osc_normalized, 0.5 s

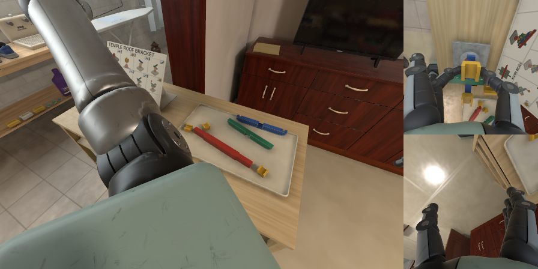R 590 -12 294, 0 0 -100, 0 100 0, 126, tips 0 -75 145, 23 74 147, 0 74 147, -23 74 147. L -61 865 206, -2 0 -100, 79 62 -1, 28, tips 0 23 144, 23 -89 140, 0 -22 146, -23 -78 145. Base. Head 65 48. Camera 86 75 599, 28 60 -75, 91 -42 0

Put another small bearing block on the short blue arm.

[0.000, 0.000, 0.000, 0.000, 0.000, 0.000, -1.00, 0.000, 0.000, 0.000, 0.000, 0.000, 0.000, 0.000, 0.000, 0.000, 0.000, 0.000, 0.000, -0.006, 0.002, -0.063, -0.024, -0.042, -0.014, 0.81, 0.000, 0.000, 0.000, 0.000, 0.000, 0.000, 0.000, 0.000, 0.000, 0.000, 0.000, 0.000, 0.000, 0.000, 0.000, 0.000, 0.000]
